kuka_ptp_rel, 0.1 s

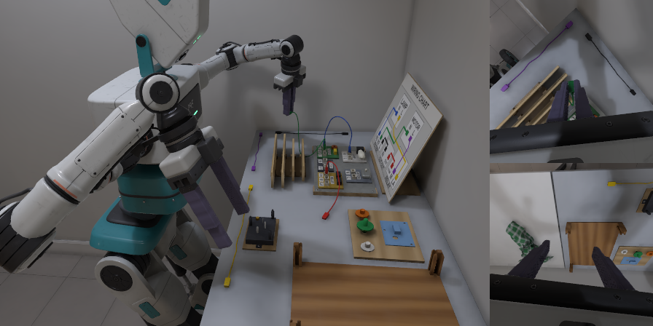R joints 111 92 -68 131 -80 106 -134, 344 -395 276, 43 -6 -90, 13 99 0, 89. L joints 100 78 -85 111 87 -114 -1, 368 456 169, -6 25 -97, 53 83 18, 12. Torso joints 308. Base. Camera 489 -945 699, -18 86 -47, 98 18 -5

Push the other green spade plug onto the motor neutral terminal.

R: PTP_REL {A1 -0.06, A2 -0.02, A3 -0.05, A4 -0.06, A5 -0.06, A6 -0.05, A7 -0.04}
L: PTP_REL {A1 -0.03, A2 -1.65, A3 1.26, A4 1.51, A5 0.85, A6 1.79, A7 5.47}
L: GRIP(0.0)
